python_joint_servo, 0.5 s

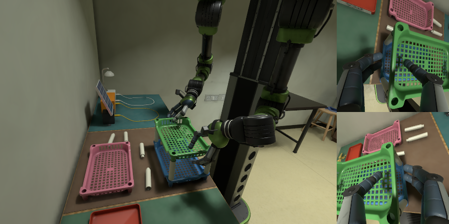R joints -42 -44 130 1 -14 133, 342 -74 158, 75 5 -66, -21 -93 -30, 45, tips 0 -32 145, 12 31 147, -12 31 147. L joints 25 -16 120 67 -108 66, 404 186 154, 41 -37 -83, -21 -93 31, 46, tips 0 32 145, 12 -31 147, -12 -31 146. Torso joints 704. Base. Camera 752 547 538, -48 -77 -42, -87 50 7
right.servo_j([-0.727, -0.763, 2.261, 0.021, -0.245, 2.316])
right.gripper.move(0.045)
right.move_thumb(0.000, -0.032, 0.145)
right.move_index(0.012, 0.031, 0.147)
right.move_middle(-0.012, 0.031, 0.147)
left.servo_j([0.432, -0.287, 2.098, 1.162, -1.881, 1.153])
left.gripper.move(0.046)
left.move_thumb(0.000, 0.032, 0.145)
left.move_index(0.012, -0.031, 0.147)
left.move_middle(-0.012, -0.031, 0.146)
torso.move(0.704)
base.move(0.000, 0.000, 0.000)

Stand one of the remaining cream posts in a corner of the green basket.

right.servo_j([-0.703, -0.816, 2.361, 0.150, -0.362, 1.970])
right.gripper.move(0.046)
left.servo_j([0.315, -0.251, 2.228, 1.048, -1.706, 1.460])
left.move_index(0.012, -0.031, 0.146)
